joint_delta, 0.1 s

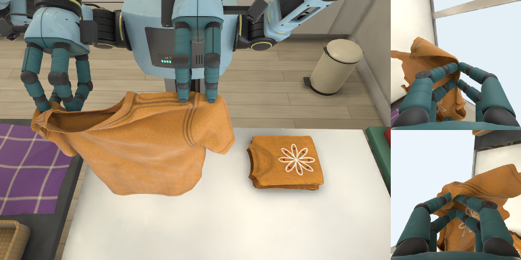R joints 142 44 -91 107 -92 88 63, 494 -148 465, 81 0 -59, -59 0 -81, 0, tips 19 -10 129, 19 6 127, -19 5 128, -19 -5 128. L joints 151 24 -99 92 -84 83 67, 493 54 495, 81 0 -59, 59 -1 81, 0, tips 19 10 129, 19 -5 127, -19 -7 128, -19 8 129. Torso joints 594. Base. Camera 715 58 749, -54 -2 -84, -2 100 -1

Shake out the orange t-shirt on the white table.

R514466514423451481457500t500519490i500476486m500476485r500524485 L513468505413451483452500t500483491i500524484m500526483r500473483 B500500500
